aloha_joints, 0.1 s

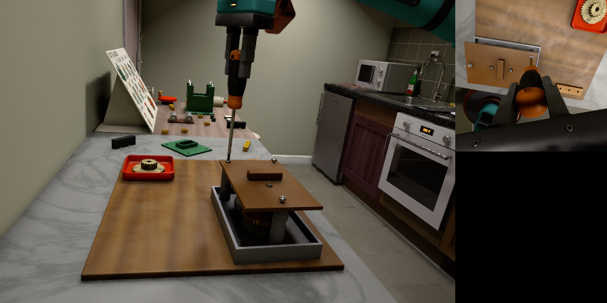R joints 8 15 59 1 105 136, 774 -95 289, 2 1 -100, 59 -81 0, 33. Camera 775 509 334, 0 -95 -32, -100 -4 9
[0.137, 0.262, 1.030, 0.014, 1.830, 2.375, 0.30]

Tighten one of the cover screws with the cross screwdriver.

[0.139, 0.270, 1.004, 0.016, 1.852, 2.227, 0.21]
